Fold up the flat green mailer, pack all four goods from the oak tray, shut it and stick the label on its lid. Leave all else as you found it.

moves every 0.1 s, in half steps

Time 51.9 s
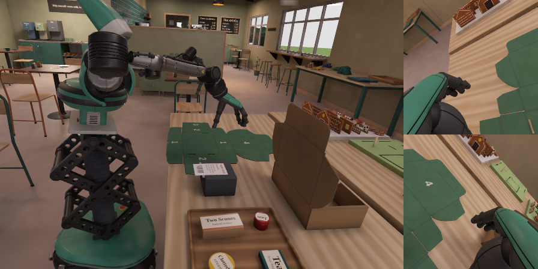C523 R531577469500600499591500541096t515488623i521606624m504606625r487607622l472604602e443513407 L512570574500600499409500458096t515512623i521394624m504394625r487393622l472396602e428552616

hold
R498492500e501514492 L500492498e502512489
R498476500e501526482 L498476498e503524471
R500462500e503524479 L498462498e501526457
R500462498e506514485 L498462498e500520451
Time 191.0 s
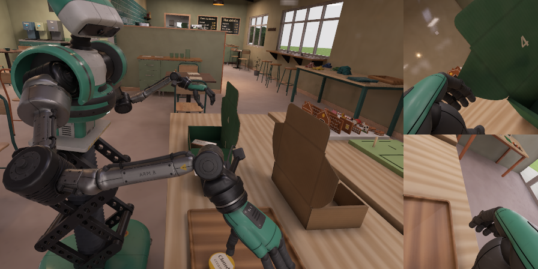C523 R529596333499600500588501452082t515498624i521595626m504595625r488595622l472596606e426564351 L510582557545589489414546522040t515481624i521426625m504426625r487425621l472423609e395590568

R493488507500500498500 B475533499
B477532499
B481526500
B488515500
hold
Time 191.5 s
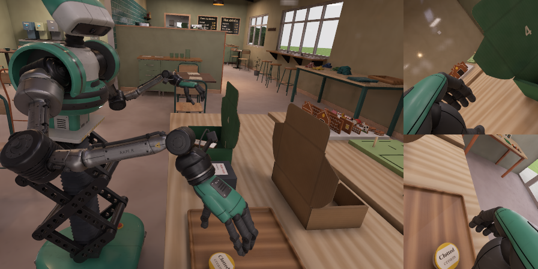C523 R518594347500600500588500452082t515498624i521595626m504595625r488595622l472596606e414564364 L499582571546588488415547522040t515481624i521426625m504426625r487425621l472423609e383590582

hold
hold
hold
hold
hold
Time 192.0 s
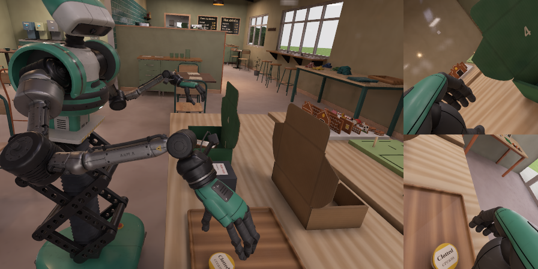C523 R518595345500600500588500452082t515498624i521595626m504595625r488595622l472596606e414564364 L500582570545588489414547522040t515481624i521426625m504426625r487425621l472423609e384590581

hold
hold
hold
hold
R498524502
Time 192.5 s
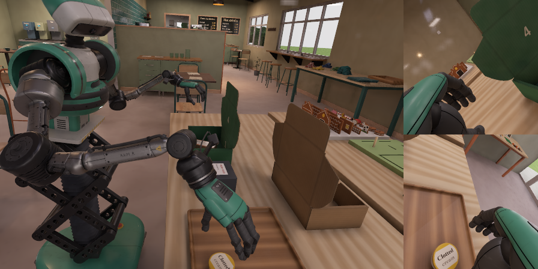C523 R518595345500600500588500452082t515498624i521595626m504595625r488595622l472596606e414564364 L500582570545588489414547522040t515481624i521426625m504426625r487425621l472423609e384590582

R498552502
R498568502
R500564502
R501562504
R501556504
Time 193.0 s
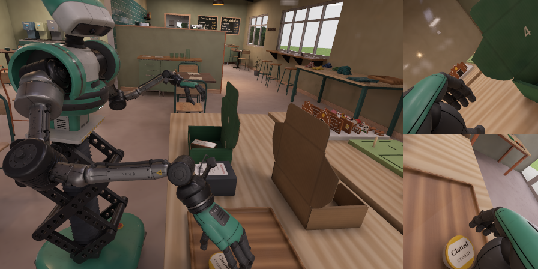C523 R518612346500600500588500452082t515498624i521595626m504595625r488595622l472596606e413569366 L500582570545588489414547522040t515481624i521426625m504426625r487425621l472423609e384590582

R500548502
R500540500
R498524498
hold
hold
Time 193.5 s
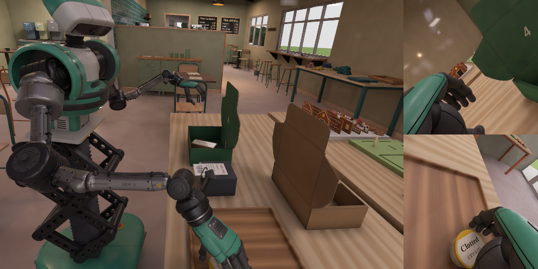C523 R518619346500600500588500452082t515498624i521595626m504595625r488595622l472596606e412572368 L500582570545588489414547522040t515481624i521426625m504426625r487425621l472423609e384590582

hold
hold
hold
R500498500
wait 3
Rt500505500i500496500m500495500r500495500l500497501
hold
Ri500496500m500495500l500498501
Rt500504500i500496500m500495500r500495500l500496502
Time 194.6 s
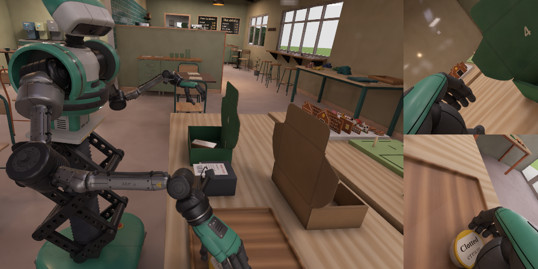C523 R518618346500600500588500452073t515503625i521591626m504591625r488591622l472594607e412572368 L500582570545588489414547522040t515481624i521426625m504426625r487425621l472423609e384590582

Rt500504500i500496500m500495500l500490502
Rt500504500i500496500m500495500r500495500l500496501
Rt500504500i500496500m500495500r500495500l500496500
Rt500504500i500496500m500495500r500495500l500496500
Rt500504500i500496500m500495500r500495500
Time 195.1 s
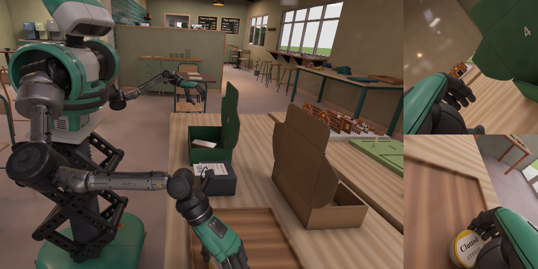C523 R518618346500600500588500452060t515508625i521585626m504583626r488583622l472585609e412572368 L500582570545588489414547522040t515481624i521426625m504426625r487425621l472423609e384590582

Rt500504500i500495500m500495500r500495500l500495500
Rt500504500i500495500m500495500r500495500l500496500
R500498500t500504500i500495500m500495500r500495500l500496500
Rt500499500i500495500m500500499r500495500l500496500
Rt499500500i500499500m500499500r500495500l500496500
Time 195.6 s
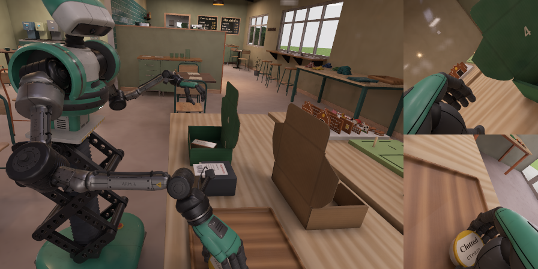C523 R518618346500600500588500452052t515511625i521578626m504578626r488576622l472578609e412572368 L500582570545588489414547522040t515481624i521426625m504426625r487425621l472423609e384590582

Rt500506500i500499500m500498500
Rt500512499i500497499m500497499
Rt501514499i500495499m500496499
Rt501511499i500494499
Rt501511499i499492499m500493499r500499500l500498500
